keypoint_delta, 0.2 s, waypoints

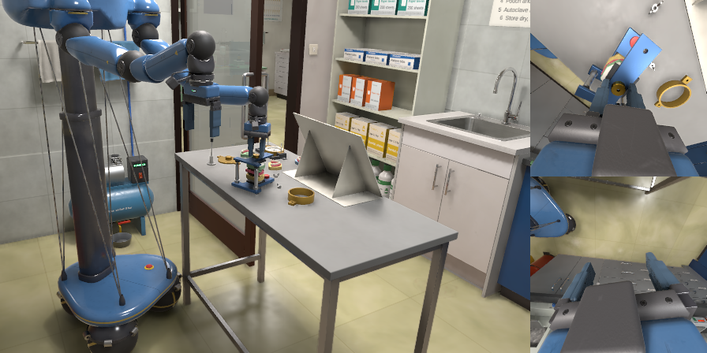R -164 305 1211, 0 100 0, 76 0 -65, 94. L -13 510 1664, -1 100 0, 96 1 -27, 34. Base. Camera 648, 1 34 94, 100 -4 0

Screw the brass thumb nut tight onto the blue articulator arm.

R501500500 L500501500469499521534500479 B500500500
